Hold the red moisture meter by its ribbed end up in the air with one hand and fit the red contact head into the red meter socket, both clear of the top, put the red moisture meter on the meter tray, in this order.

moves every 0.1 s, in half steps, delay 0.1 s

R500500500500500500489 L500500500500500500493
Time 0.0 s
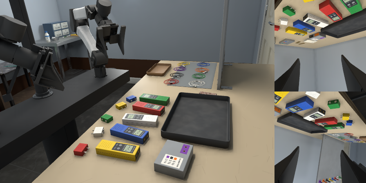C523 R436558414584547528464508593075 L475558475534561428590502544075

R507512489500506507500 L507510489501494502500
R514528470501518516500 L519524470505484504500
R523550446501532528500 L533546447509472506500
R529566426501544537500 L543572429512462509500
R533578412501552544500 L550588420515456512500
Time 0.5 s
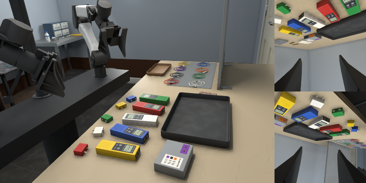C523 R439566407579558517477503597064 L480563468541564436583503556068

R530588407502556546500 L551596419515454512500
R522592406502556546500 L549606423517452513500
R514596409504556545500 L547604427516452511500
R510588421504550537500 L540588435510458508500
R506574440504542530500 L529576452506464506500
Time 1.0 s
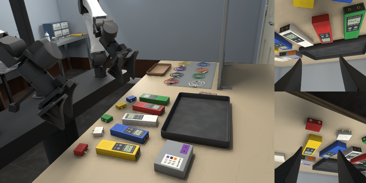C523 R443586388557582493514499599064 L490585453553575461559501581068

R504550460503530520500 L517556471505476504500
R505526478 L508532483
hold
hold
R511498495 L507500489
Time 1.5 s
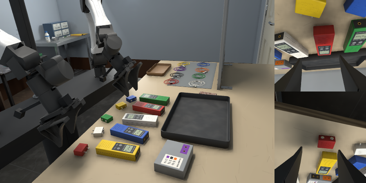C523 R442593384547587488525500597064 L491592451555578469550499587068

R523514500500502496500 L515520493500500500500
R535530504498502492500 L525544499504502502500
R544552506497502488500 L530572503508504505500
R537568507498500485500 L529590506508504505500
R520568506499500491500 L519586507508504505500
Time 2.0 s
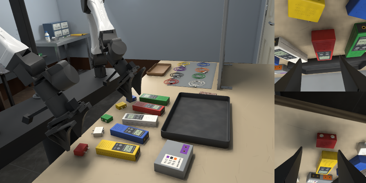C523 R449600385553584487526499597064 L496601450554579470551498586068

R505556504 L509568506
R499534503 L503542505
hold
hold
hold
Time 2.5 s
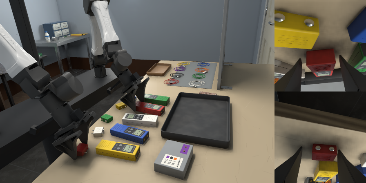C523 R450606385555582487525499597064 L497609450553580471552497585068

R496512505
R496512509498502501460 L500510504501502502460
R496512509500502500460 L500510504501502502460
R495512510501500502460 L499510506501500502460
R493512507502500503461 L497510507501500502460
R493508507 L499504506501500502490
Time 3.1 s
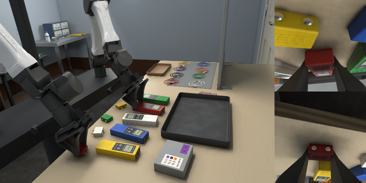C523 R451606386556582485526500596039 L498609450552580470552497585045

R493484507 L497480507501500502490
R494454509502496503500 L495450508501504502490
R498426513505478504500 L492424502499526506500
R512404516506456501500 L497406488493550507500
R523400521507432500500 L501402476485572507500
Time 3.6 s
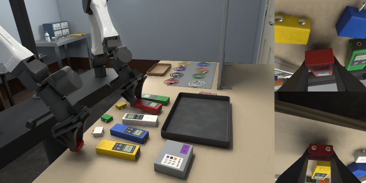C523 R449598388553585493516499599039 L495602453544584467563498578045

R525404525506420501500 L499408472484586508500
R524414532507412503500 L493414476483594510500
R527422540508410505500 L486420481483596510500
R532440548507410507500 L479422480483596510500
R535458556507410507500 L471424480483596510500
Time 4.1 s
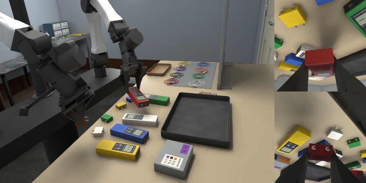C523 R455581395543586528455494589039 L490589451502584445597512522045

R535472565507410507500 L464434473483596510500
R535482572508410509500 L460454469485592514500
R533490569507428507500 L462472469487580513500
R528494558504450507500 L471484471488562512500
R516498537502472503500 L482488474490540506500
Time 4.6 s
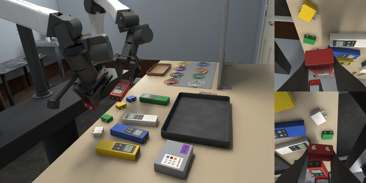C523 R461577407519586548416488554039 L483581448464579450591520464045

hold
hold
R501500506
R502502508 L497492488495502503500
R503510517504496500500
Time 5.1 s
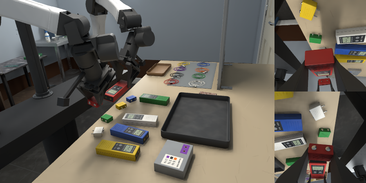C523 R463577410514586550413487547039 L481580447457577453586520454045

R508520528507496496500
R517528543511494491500 L497490488
R520532551511492491500
R521524553507494493500
R519516547 L496490486
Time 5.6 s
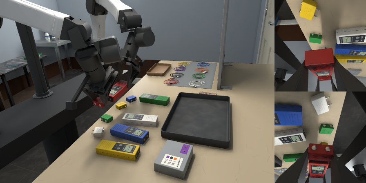C523 R466580416517582554410491543039 L481580447457577453586520454045

R515506540506498499500 L495488480492504502500
R515500533508496498500 L493486476488504503500
R515494524509498495500 L493488476
hold
hold
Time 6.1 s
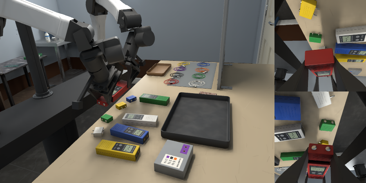C523 R468581421518582555410491543039 L481580446457577453586520453045

R525486534512492488500 L489478462480506505500
R536476551517490482500 L482470448474508507500
R547462569526484474500 L477462432466512509500
R557446589534480467500 L472454416457514510500
R565428610541474460500 L463444398448518511500
R572412629549468454500 L456432382440522513500
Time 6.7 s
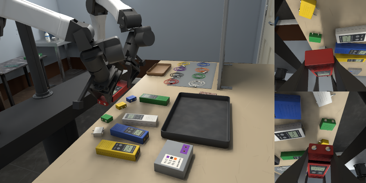C523 R468581422519581556410492542039 L481580446456576453586520452045

R578394649558460446500 L447420368431526517500
R582378668564454440500 L439410355424530518500
R579378667564454440500 L437408356424530518500
L438408357423530517500
L440410356
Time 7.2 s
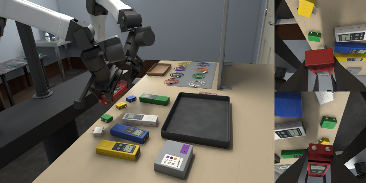C523 R470580423520580557410493542039 L481579445455575452585520452045

hold
R576378662562454441500 L442412360
R566392642555460448500 L450422376433526513500
R554410619545466456500 L457434395444522511500
R544426598536472464500 L465446416454518509500
R533444573528478473500 L473458437465514508500
R524460551521486480500 L482470455475510506500
R515478528512492488500 L490480476486506504500
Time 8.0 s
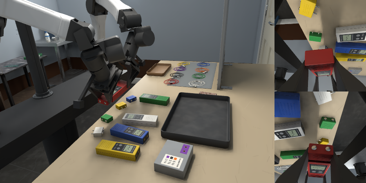C523 R469581422518581556410491542039 L481580445456576453586521452045

R505494504502498496500 L498492497497502502500
R496508486494504501500 L503502512504498500500
R496512482493504504500 L503504517507498500500
R496512482
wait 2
R498506492497502502500 L500502507503500501500
R499502498500500500523 L499500503500500500500
R499502498 L498500501
hold
L501500502
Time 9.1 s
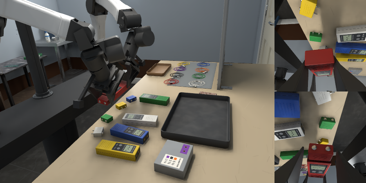C523 R468581422518581556410490543062 L481580446456577453586521453045

R496500490
R481488462
R464474426 L503498501
R449458398 L524500497500492500500
R442450390 L551502492501484497500
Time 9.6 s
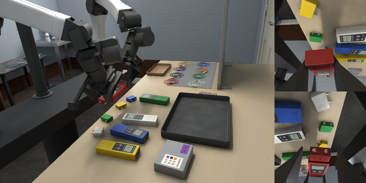C523 R464578411518582555411490544062 L482580446457577454587521454045

R446454404 L587502484499472494500
R453464428 L615498476495466491500
R471476457 L630496472491462489500
L638498472490460487500
L638502472491458489500
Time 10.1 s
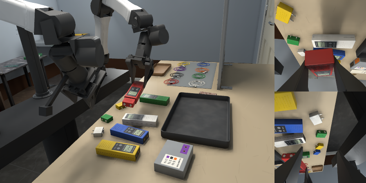C523 R456573397516582555411489543062 L503582444472579446596517476045

L636506473493458488500
L636508473493460488500
R503486501 L637510475492460486500
L640514472492460486500
R503486501 L640520472492460486500
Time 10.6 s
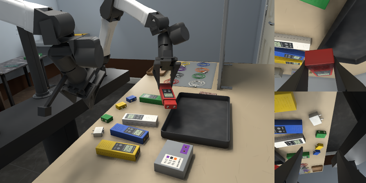C523 R456573396516582555411489544062 L526585441492580440599511502045

L631534473490464487500
L617548477490470487500
L584554484492482491500
L551550487
L529530489
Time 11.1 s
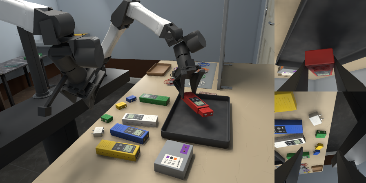C523 R456573396516582555411489544062 L547597438509579439597507523045

L521508489494498494500
hold
hold
L511510495497498495500
L508526498500500496500
L505542497500500493500
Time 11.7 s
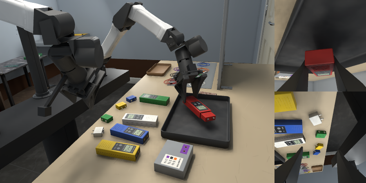C523 R456573396516582555411489544062 L548601438510579439597506523045

L504546495499502491500
L506538494498502489500
L505528490
hold
L500514493
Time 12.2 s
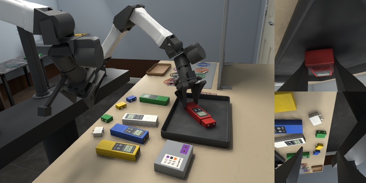C523 R456573396516582555411489544062 L548607438513578439597502523045

hold
hold
L499506498500500500510
L500500500500500500527
hold
L499500498
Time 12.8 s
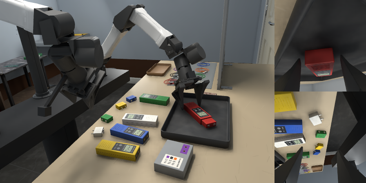C523 R456573396516582555411489544062 L549607438513578439597502523072

hold
L497492499
L498458504
L496416512
L492376521
L494350529
L496354540
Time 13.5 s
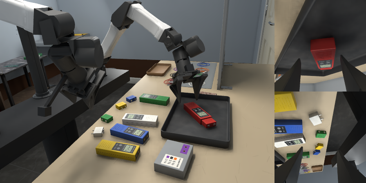C523 R456573396517582555411489544062 L546594441512579440597503523072

L496378543
L495420534
hold
L499476506
hold
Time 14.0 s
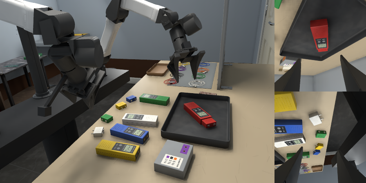C523 R456573396517582555411489544062 L545581447513579440597502524072

hold
hold
hold
hold
hold
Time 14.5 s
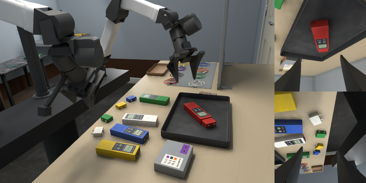C523 R456573396517582555411489544062 L545581447512579440597503524072

hold
hold
hold
hold
hold
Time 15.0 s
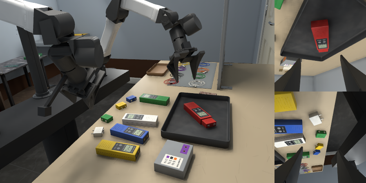C523 R456573396517582555411489544062 L545581447512579440597503524072

done
